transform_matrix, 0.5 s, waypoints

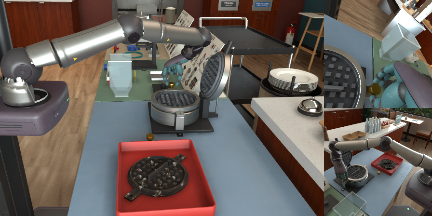R 538 362 111, 0 0 -100, -94 34 0, 25, tips 15 27 124, 24 67 125, 6 67 125, -10 40 66, -22 39 60. Base. Camera 468 -865 581, 2 90 -44, 100 -1 2
matrix: -0.336 -0.942 -0.001 0.538 -0.942 0.336 0.004 0.362 -0.004 0.002 -1.000 0.111; gripper: 0.025; thumb: 0.015 0.027 0.124; index: 0.024 0.067 0.125; middle: 0.006 0.067 0.125; ring: -0.010 0.040 0.066; little: -0.022 0.039 0.060
base: 0.000 0.000 0.000

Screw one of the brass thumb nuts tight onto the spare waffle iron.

matrix: -0.358 -0.934 -0.004 0.539 -0.934 0.358 0.000 0.361 0.001 0.003 -1.000 0.111; gripper: 0.006; thumb: 0.016 0.040 0.121; index: 0.023 0.063 0.124; middle: 0.006 0.060 0.123; ring: -0.010 0.040 0.063; little: -0.021 0.039 0.057
